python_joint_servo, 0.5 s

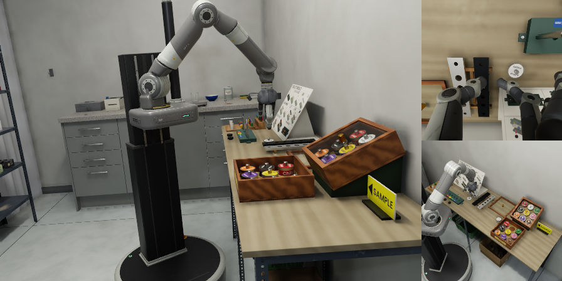R joints -43 37 32 105 -41 54 -72, 264 498 113, 0 0 -100, -83 56 -1, 21, tips 0 -23 176, 30 124 157, 0 21 178, -30 125 157. Torso joints 824. Base. Camera 1551 -577 439, -85 48 -23, 51 86 -8
arm.servo_j([-0.749, 0.647, 0.557, 1.826, -0.715, 0.936, -1.248])
arm.gripper.move(0.021)
arm.move_thumb(0.000, -0.023, 0.176)
arm.move_index(0.030, 0.124, 0.157)
arm.move_middle(0.000, 0.021, 0.178)
arm.move_ring(-0.030, 0.125, 0.157)
torso.move(0.824)
base.move(0.000, 0.000, 0.000)

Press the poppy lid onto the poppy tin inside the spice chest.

arm.servo_j([-0.898, 0.720, 0.564, 1.732, -0.751, 0.968, -1.177])
